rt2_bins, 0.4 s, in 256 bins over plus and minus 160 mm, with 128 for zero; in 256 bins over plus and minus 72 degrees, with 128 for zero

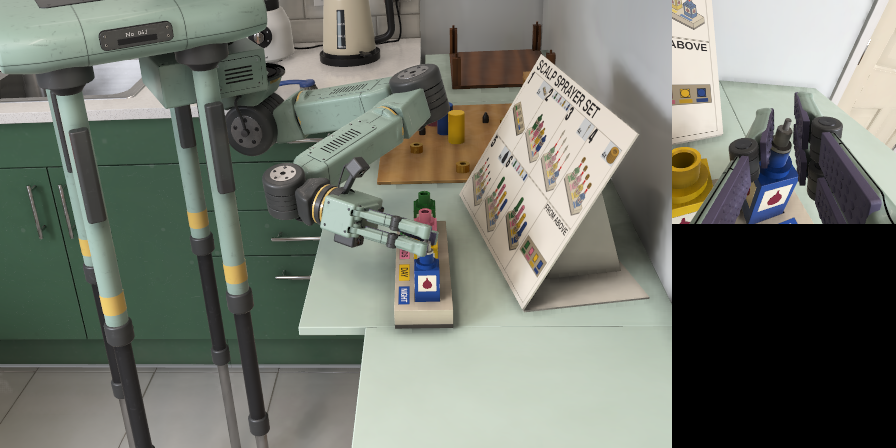R 263 -624 1026, 52 -85 -9, -80 -52 28, 15. Base. Camera -245 -1577 1585, 33 83 -44, 91 -40 -7

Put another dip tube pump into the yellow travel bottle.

0 128 128 128 128 128 128 190 128 128 128
